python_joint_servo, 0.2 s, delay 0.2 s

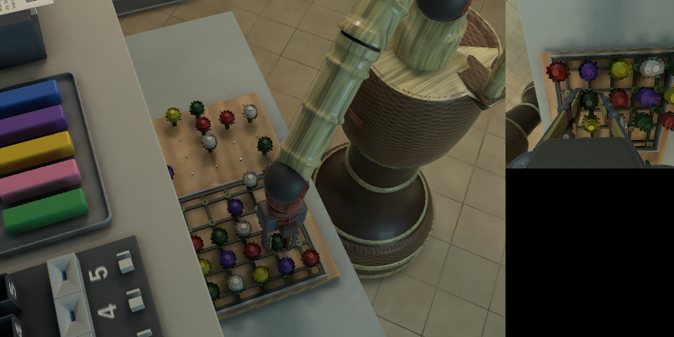R joints -22 27 31 80 0 41 -57, 606 237 88, 0 0 -100, 98 -18 0, 33. Torso joints 260. Camera 941 637 1272, -28 -43 -86, -86 51 2
arm.servo_j([-0.388, 0.473, 0.544, 1.404, 0.003, 0.718, -1.001])
arm.gripper.move(0.033)
torso.move(0.260)

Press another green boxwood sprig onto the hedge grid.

arm.servo_j([-0.387, 0.486, 0.548, 1.397, 0.003, 0.710, -1.003])
arm.gripper.move(0.025)
